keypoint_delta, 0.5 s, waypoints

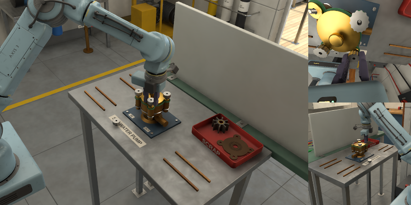R 26 598 799, 0 100 0, 88 0 -48, 25. Base. Camera 717, 3 60 80, 100 -4 0

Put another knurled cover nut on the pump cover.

R492502495531499511471499486 B500500500
